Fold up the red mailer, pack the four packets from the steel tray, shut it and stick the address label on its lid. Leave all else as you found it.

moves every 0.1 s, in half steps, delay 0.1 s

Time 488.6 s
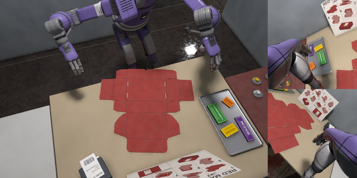C559 R418720424500600500553500415096t515488623i521606624m504606625r487607622e404709506 L584701411500600500447500585096t515512623i521394624m504394625r487393622e602697484

hold
B496498496
B486493487
B473487474
B460482462
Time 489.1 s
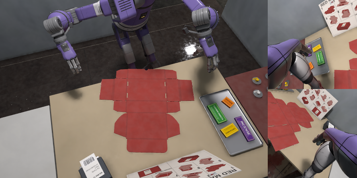C559 R413720428500600500551501414096t515488623i521606624m504606625r487607622e402709509 L579702410500600500449499586096t515512623i521394624m504394625r487393622e600697483

B449478452
B444475447
B444475447
B447477450
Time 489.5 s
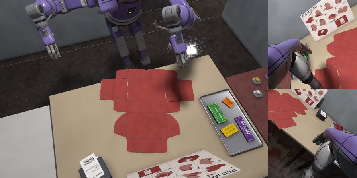C559 R379720456500600500539500408096t515488623i521606624m504606625r487607622e382709535 L541701416500600500461500592096t515512623i521394624m504394625r487393622e575697484

B454480456
B464484464
B477489477
B490495490
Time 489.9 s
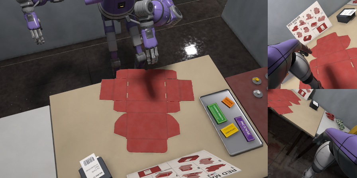C559 R355720483500600500527500404096t515488623i521606624m504606625r487607622e366709563 L510701424500600500473500596096t515512623i521394624m504394625r487393622e551697488

hold
hold
hold
hold
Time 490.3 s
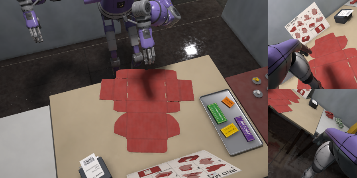C559 R354720484500600500527500404096t515488623i521606624m504606625r487607622e364709567 L509701424500600500473500596096t515512623i521394624m504394625r487393622e548697489

hold
hold
hold
R500506500 L500506500e495512498
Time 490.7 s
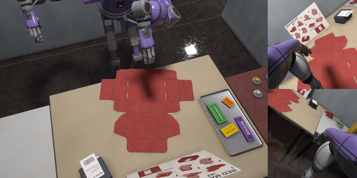C559 R354720485500600500527500404096t515488623i521606624m504606625r487607622e364709567 L509701424500600500473500596096t515512623i521394624m504394625r487393622e548697489

R500518500e503520497 L500522500e486536498
R500534500e504536494 L500540500e481558495
R500548500503500501500e507546495 L499550498502500499500e480568494
R500556500e507550497 L500558500e484570494
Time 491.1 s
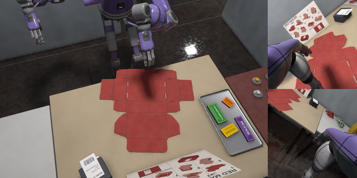C559 R354725485500600500527500404096t515488623i521606624m504606625r487607622e365713566 L509707424500600500473500596096t515512623i521394624m504394625r487393622e545704489

R500552500500500500500e506548499 L500550500500500500500e496558495
R500544500e506546499 L500544500e507546495
R500540500e505544498 L500540500e508538494
R500538500e504540498 L500536500e508534494
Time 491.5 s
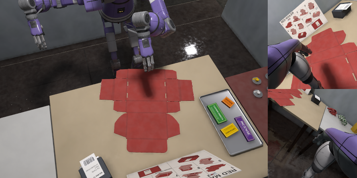C559 R354736485500600501527501404096t515488623i521606624m504606625r487607622e366723566 L509718424500600501473499596096t515512623i521394624m504394625r487393622e544716487

R500538500e504540498 L500534500e510532493
R500530500e501538497 L500528500e508530492
R500514500497500499500 Le504516494
L500500500498500501500
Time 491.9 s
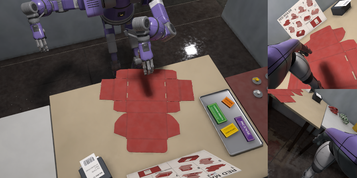C559 R354743485500600501527501404096t515488623i521606624m504606625r487607622e367732566 L509724424500600501473499596096t515512623i521394624m504394625r487393622e546723486

hold
hold
L500502500
E501500
R500502500 E516498
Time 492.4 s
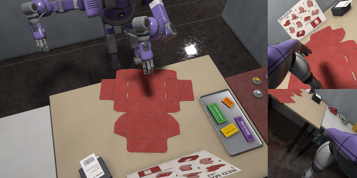C559 R354743485500600500527500404096t515488623i521606624m504606625r487607622e367733565 L509724424500600500473500596096t515512623i521394624m504394625r487393622e546724486

E545493
E580488
E608484
E619483
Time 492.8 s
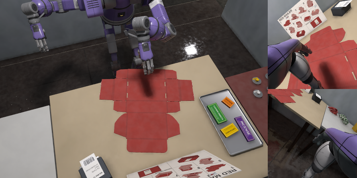C559 R354743485500600500527500404096t515488623i521606624m504606625r487607622e367733565 L509724424500600500473500596096t515512623i521394624m504394625r487393622e546724486

E611484
E583488
hold
hold
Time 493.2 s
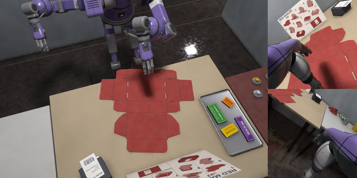C559 R354743485500600500527500404096t515488623i521606624m504606625r487607622e367733565 L509724424500600500473500596096t515512623i521394624m504394625r487393622e546724486

hold
hold
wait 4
R501502496
R506508487499502496500
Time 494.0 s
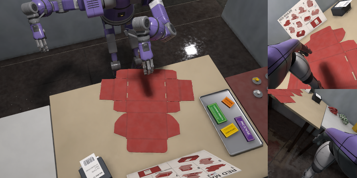C559 R354743485500600500527500404096t515488623i521606624m504606625r487607622e367733565 L509724424500600500473500596096t515512623i521394624m504394625r487393622e546724486

R512514478498502491500
R519518468495502488500e504528478
R526524457493504486500e506536470
R531526446493504481500e505538464
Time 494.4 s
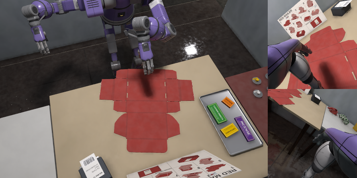C559 R356746481505600498525497403096t515488623i521606624m504606625r487607622e367735563 L509724424500600500473500596096t515512623i521394624m504394625r487393622e546724486

R539528438493504480500e505538460
R548526428492504477500e507542450
R558524420492504475500e511544445
R568520415493502473500e513544437
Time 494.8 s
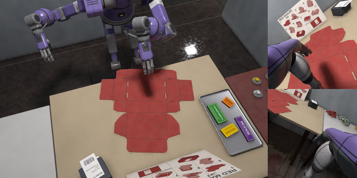C559 R365751468520598493521489403096t515488623i521606624m504606625r487607622e368743554 L509724424500600500473500596096t515512623i521394624m504394625r487393622e546724486

R581518408493500473500e515542429
R593512407495498474500e517540422
R607506410498494477500e519536414
R615500419503492480500e520528410
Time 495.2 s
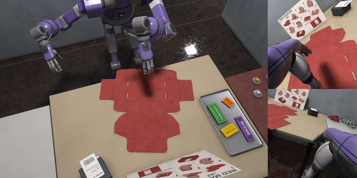C559 R382755449538592490518482403096t515488623i521606624m504606625r487607622e371751540 L509724424500600500473500596096t515512623i521394624m504394625r487393622e546724486

R625496428509488484500e523520407
R629494441513486489500e525512405
R630492454514484495500e525506405
R625490465514484502500e524498409
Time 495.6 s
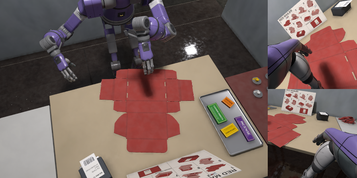C559 R407754435549587499524485404096t515488623i521606624m504606625r487607622e375756520 L509724424500600500473500596096t515512623i521394624m504394625r487393622e546724486

R618486476514486508500e526488412
R608482481513490514500e525480414
R597482486512492518500
R587482490509494519500
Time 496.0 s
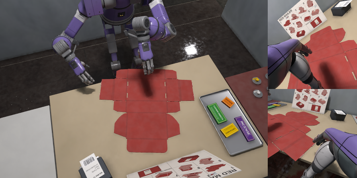C559 R432751429543589513534497406096t515488623i521606624m504606625r487607622e380753502 L509724424500600500473500596096t515512623i521394624m504394625r487393622e546723486

R574482493505498520500e520464431
R562482494502502523500e516460438
R549482494500506525500e513456443
R539484494498508522500e511456449
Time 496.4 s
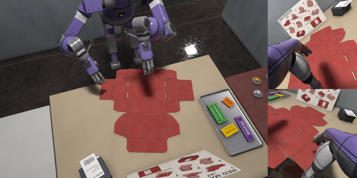C559 R447748428529594519536508407096t515488623i521606624m504606625r487607622e384746486 L509724424500600500473500596096t515512623i521394624m504394625r487393622e546724486

R530486496496510522500e509456457
R520486495494510521500e508456463
R514486493495510519500e506458469
R510488492493510517500e507462473
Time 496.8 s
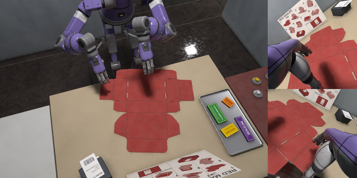C559 R453745427514598515528511404096t515488623i521606624m504606625r487607622e387736477 L509724424500600500473500596096t515512623i521394624m504394625r487393622e546724486

R506488493493510517500e506466477
R502490494493510512500e505470483
R499490496493508511500e501476488
R499492496495506509500e501480490
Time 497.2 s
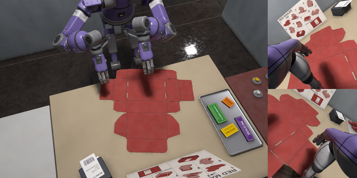C559 R454743425503599510519509402096t515488623i521606624m504606625r487607622e388729472 L509724424500600500473500596096t515512623i521394624m504394625r487393622e546724486

R499496498497506505500e500484494
R499498498
hold
hold
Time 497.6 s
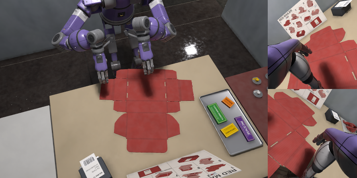C559 R454742424499600507515507401096t515488623i521606624m504606625r487607622e388726471 L509724424500600500473500596096t515512623i521394624m504394625r487393622e546724486

hold
Lt505497501i500497499m500499500
Lt534476501i501487494m500492499r500497499
Lt557446489i503478488m500478495r499488496
Lt552420469i505469477m500465486r497476488
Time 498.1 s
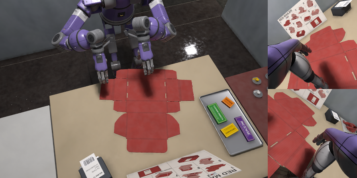C559 R454742424499600507515507401096t515488623i521606624m504606625r487607622e388726471 L509724424500600500473500596096t537500625i522387621m504389625r487391621e546724486

Lt514413454i504475479m500469484r496473484
Lt484435462m501481487r497481487
Li501494493m501490491r498490492
Lt487487492i501496495m500493493r499492491
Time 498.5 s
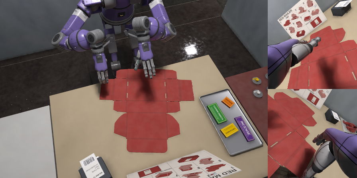C559 R454742424499600507515507401096t515488623i521606624m504606625r487607622e388726471 L509724424500600500473500596032t565404579i526361602m504353608r484362605e546724486

Lt494495498m500495495
Rt505503501i500503499 Lt497498500
Rt534524502i501513494m500508499r500503499 Lt498499500
Rt557554489i503522488m500522495r499512496 Lr500499500
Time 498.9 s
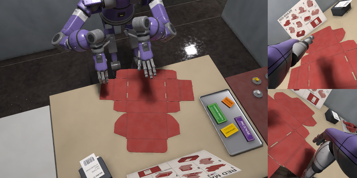C559 R454742424499600507515507401096t519490624i521607624m504607625r487607622e388726471 L509724424500600500473500596028t556397575i526361602m504347602r483356597e546724486

Rt552580469i505531477m500535486r497525488 Lt501500499
Rt515587454i504525479m500531484r496527484
Rt485565462m501520487r497519487 Lt501500500
Rt478535479i501506493m501510491r498510492 Lt499500500
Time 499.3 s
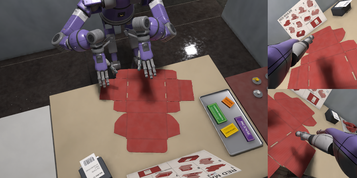C559 R454742424499600507515507401045t577581588i526637604m504644611r484634608e388726470 L509724424500600500473500596028t557396574i526360602m504347602r483355597e546724486

Rt487512493i501504495m500507493r499508492
Rt493504499 Lt500499500
R519504484t496502500r499504495 L513504499500504500500t499499500e519496505
R553506456501502502500 L538514496501508498500t498499500e550492515
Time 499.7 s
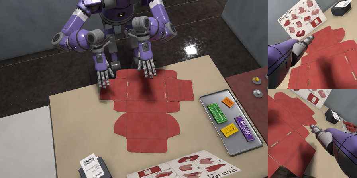C559 R454742424499600507515507401029t557603575i526639602m504653603r483644599e388726470 L509724424500600500474500596028t557396574i526360602m504347602r483355597e546724486

R583510435t499501499 L562520494502512499500t499500500e572488525
R592510427502504501500 L568524493504512501500t499500500e566496530
R592510425t501500499 L566522495501512502500e556506531
R590510427500504500500 L563522496502512501500
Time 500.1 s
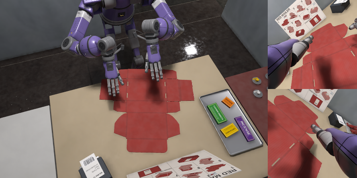C559 R470744411499600509513509401028t556604575i526640602m504653602r482645597e404726462 L521728423500600502481499598027t555396574i526360602m505347602r483355597e558722490

R592510427500504500500t499500500 L566522495502514501500
R592510427500504500500t499500500 L566522493502514501500
R590510427 L566524493502512501500
R590510425498502499500 L564522494502512501500
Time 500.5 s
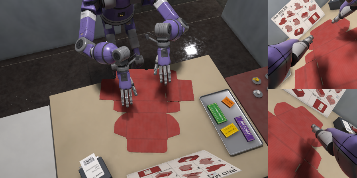C559 R489746396498599511511511401028t555604574i526640602m504653602r482645597e426722456 L534732422500600503491497600027t555396574i526360602m505347602r483355597e566724496

R577508436498504499500 L555518496502512501500
R555504457 L538514498500508500500
R537502469498502499500 L525510498500504500500
R532504473 L521506497500504500500
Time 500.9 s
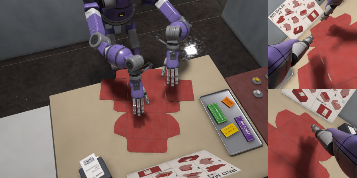C559 R503747385498599512509512401028t555604574i526640602m504653602r482645597e448713456 L544736422500600504498496600027t555396574i526360602m504347602r483355597e571726501

R532504473 L523506498500504500500
R527502476 L523508498500504500500
R516500488498502499500 L515506498i500497496
L506502500500502500500
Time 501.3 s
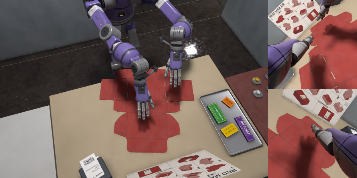C559 R509748381498599512509512401028t555604574i526640602m504653602r482645597e464703461 L549737421500600504501496600027t555396574i526360602m504347602r483355597e573726503

R499500496
hold
hold
hold
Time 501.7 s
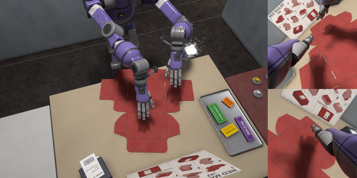C559 R509748380499599511508511401028t555604574i526640602m504653602r482645597e467700463 L549738421500600504502496600028t555396574i526360602m504347602r483355597e574726503

hold
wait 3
R493498504 L504502499
R482498514500498500500 L509504498500502500500
R470502519i500503496e407556467 L511506499
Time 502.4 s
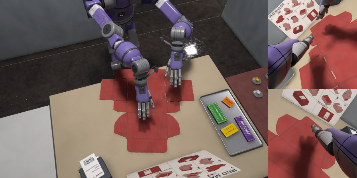C559 R509748381499599511508511401028t555604574i526640602m504653602r482645597e465702462 L549738421500600504502496600028t555396574i526360601m505347602r483355597e574726503

R469502523 L513504499502502501500
R473500522 L513504499
R474498520 L513502499500502500500
R469500523500498500500 L515506498501504498500
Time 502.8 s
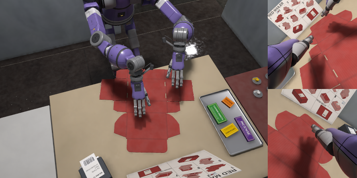C559 R503748385498599510509511401028t555604574i526640602m504653602r482645597e449711456 L552739421500600505503495600028t555396574i526360601m504347602r483355597e574726504

R446500539 L525510498501506498500
R422500558500496500500 L536512497502508501500
R410498567500496500500 L540514496502508501500
R409498569500496500500 L542514497500508500500
